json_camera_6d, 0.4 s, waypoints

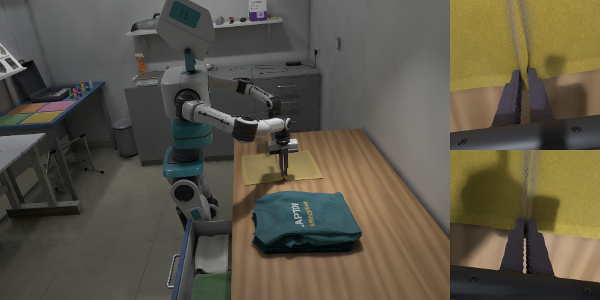R 280 109 1654, 11 88 46, 99 -10 -5, 5. L 277 -8 1889, 11 90 43, -99 10 4, 11. Base. Camera 1697, -9 -89 -44
{"right": {"position": [0.280, 0.109, 1.654], "rotation": [-0.002, -0.466, 0.885, 0.994, -0.098, -0.050], "gripper": 0.005}, "left": {"position": [0.277, -0.008, 1.889], "rotation": [0.006, 0.428, -0.904, -0.994, 0.100, 0.041], "gripper": 0.011}, "base": [0.000, 0.000, 0.000]}

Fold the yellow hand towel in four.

{"right": {"position": [0.279, 0.082, 1.641], "rotation": [-0.009, -0.484, 0.875, 0.992, -0.114, -0.052], "gripper": 0.000}, "left": {"position": [0.277, -0.035, 1.876], "rotation": [0.004, 0.402, -0.916, -0.992, 0.115, 0.047], "gripper": 0.006}, "base": [0.000, 0.000, 0.000]}
